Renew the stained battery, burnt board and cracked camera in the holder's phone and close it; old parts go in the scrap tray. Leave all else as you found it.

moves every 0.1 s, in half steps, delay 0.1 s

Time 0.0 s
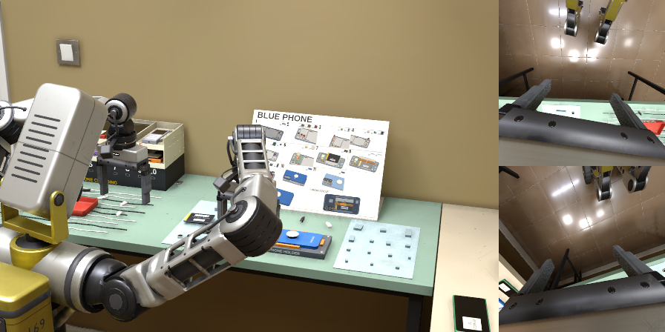C519 R502665605500600500411500546110e504627535 L429660645500600500411500545110e359618656

hold
R500496500 L500496500
R500488500e500488500 L500488500e500488500
R500478500e500476500 L500478500e500476500
R500468500e500468500 L500470500e500466500
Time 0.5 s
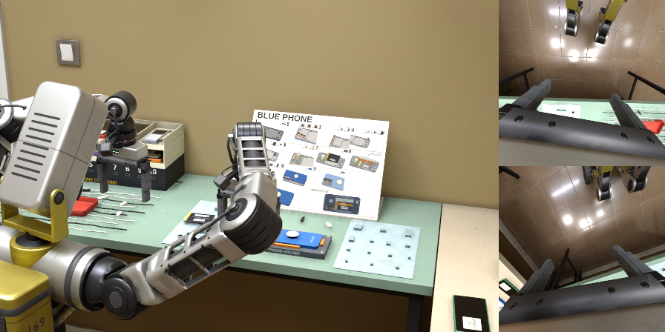C519 R502662605500600500411500546110e503624535 L429657645500600500411500545110e359615656

R500460500e500462500 L500460500e500462500
R500452500e498456500 L500450500e502458500
R500450500e498454500 L500450500e502458498
R500456500e498458500 L500456500e500458498
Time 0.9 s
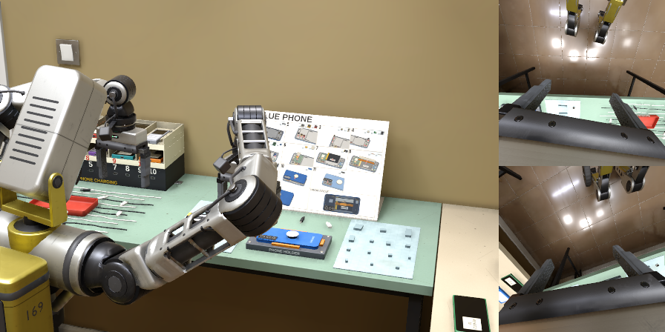C519 R502652605500600500411500546110e503615535 L429647645500600500411500545110e359606655

R500460500e500460500 L500460500e500460500
R500460500e500460500 L500462500e500460500
R500462500e502462500 L500464500e500462502
R500462500e500462500 L500462500e500460500
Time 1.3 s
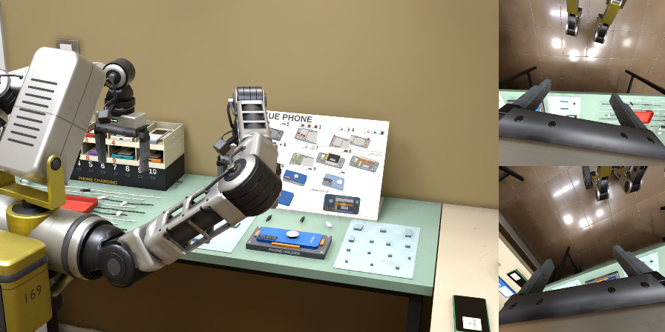C519 R502643605500600500411500546110e503606535 L429638645500600500411500545110e359597655

R500464500e500462500 L500462500e500460500
R500462500e500460500 L500460500e500460500
R500460500e500460500 L500460500e500460500
R500458500e500460500 L500460500e500460500
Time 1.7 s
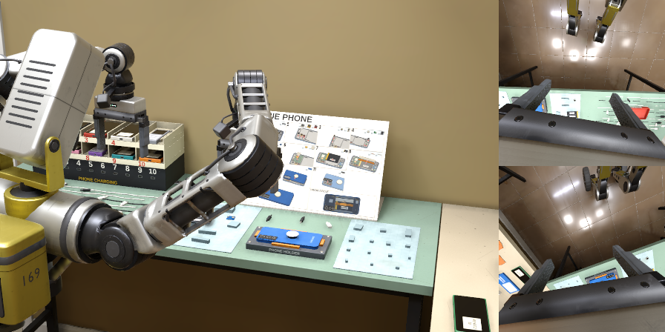C519 R502634605500600500411500546110e503597535 L429629645500600500411500545110e359588655

R500460500e500460500 L500460500e500460500
R500462500e500460500 L500462500e500460502
R500460500e500458500 L500460500e500460500
R500460500e500460500 L500460500e500460500
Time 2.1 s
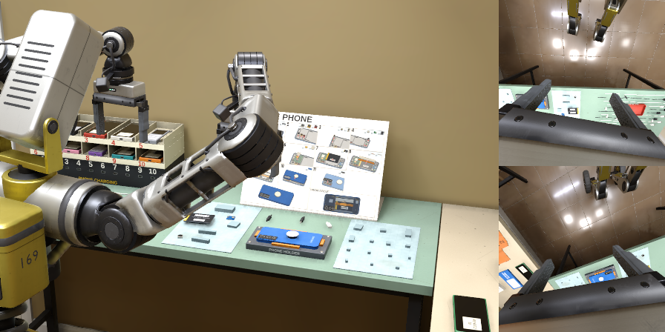C519 R502625605500600500411500546110e503588535 L429620645500600500411500545110e359579655

R500460500e500460500 L500460500e500460500
R500460500e500460500 L500462500e500460500
R500466500e502464500 L500466500e500462502
R500478500e504470499 L500476500e499466504
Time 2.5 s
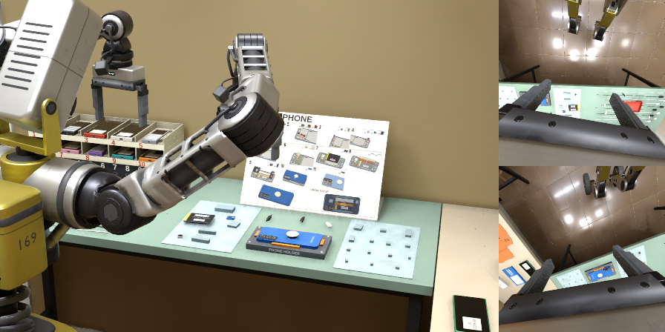C519 R502616605500600500411500546110e503579535 L429612645500600500411500545110e359570656

R500490500 L500488500e498480502
R500496500
hold
hold
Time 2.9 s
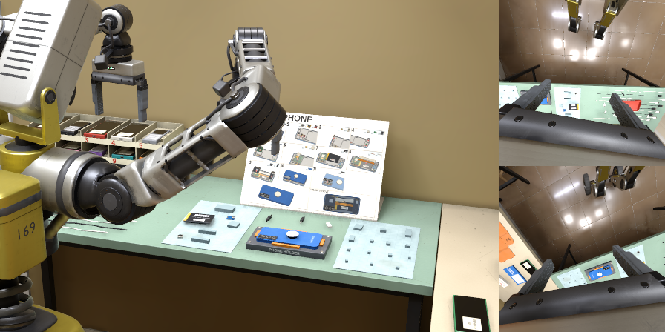C519 R502615605500600500411500546110e504577535 L429610645500600500411500545110e359568656

hold
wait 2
R502500498500502500500
R505500495502504502500
R508500490502506502500
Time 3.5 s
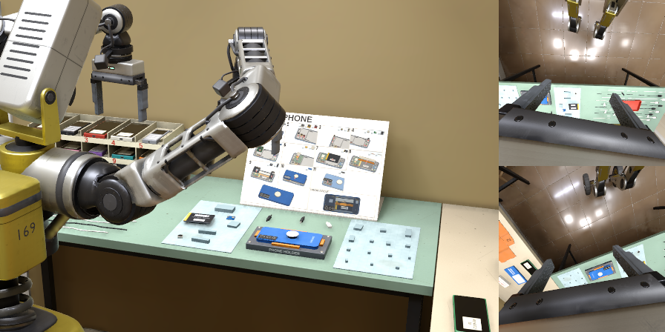C519 R502615605500600501412499547110e504577534 L429610645500600500411500545110e359568656

R510502486503508504500e499508482
R511504484505510503500e498510478
R513504482505512505500e501516473
R516506477505512507500e503522471
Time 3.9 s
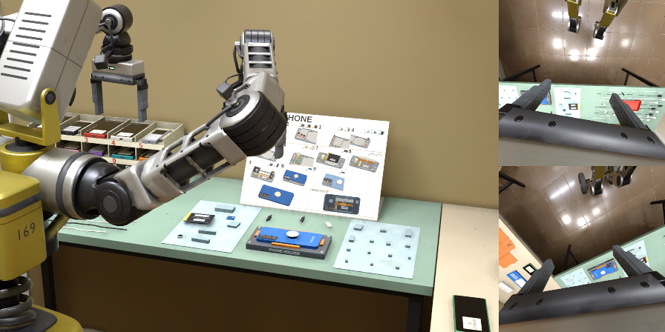C519 R505616600496600505416494554110e504580529 L429610645500600500411500545110e359568656

R516508477507514507500e505528469
R514512477508516509500e505532469
R512514478508514511500e507536470
R510518478508514511500e507540470
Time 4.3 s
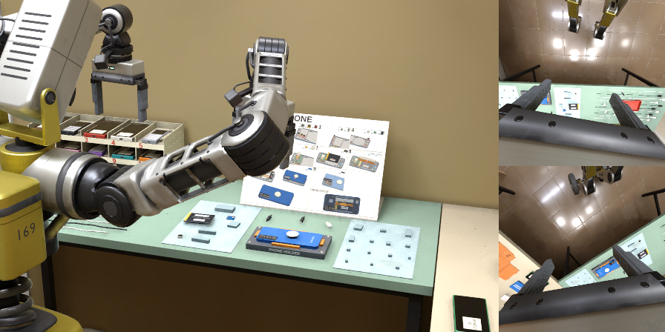C519 R508618596490599511423486562110e505588522 L429610645500600500411500545110e359568656

R509522482506514513500e508542474
R506524487507512515500e511548480
R501526492509510517500e511552484
R495528497509508517500e512554488
